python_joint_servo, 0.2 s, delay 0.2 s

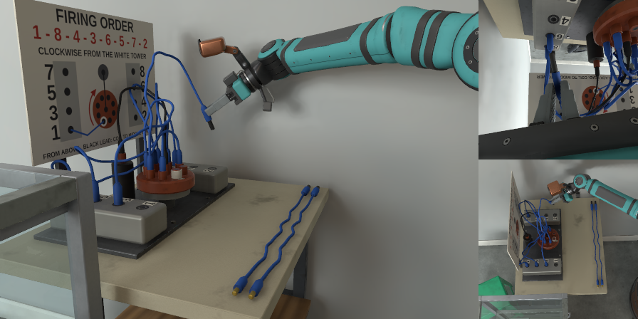R joints 55 22 73 49 56 -80, 708 -684 1033, 80 -6 -59, -4 99 -15, 10. Camera 571 387 1142, 5 -97 -22, -100 -5 0
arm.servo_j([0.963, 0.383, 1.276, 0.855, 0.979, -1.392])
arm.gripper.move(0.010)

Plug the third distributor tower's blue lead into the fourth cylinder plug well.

arm.servo_j([0.958, 0.425, 1.450, 1.305, 0.820, -1.650])
arm.gripper.move(0.000)
